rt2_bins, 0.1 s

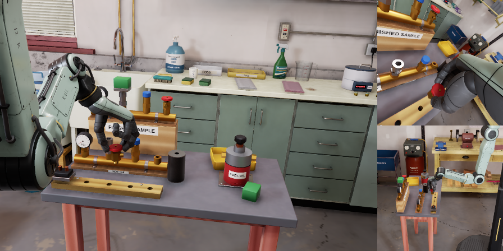R 527 123 138, -1 0 -100, 78 -62 -1, 33, tips 20 29 148, 31 80 150, 8 81 150, -13 50 69. Base. Camera -210 -403 530, 87 35 -34, 39 -92 5

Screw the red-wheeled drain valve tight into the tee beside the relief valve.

0 136 124 128 128 128 151 215 128 128 128 128 128 128 128 128 128 128 128 128 128 128 128
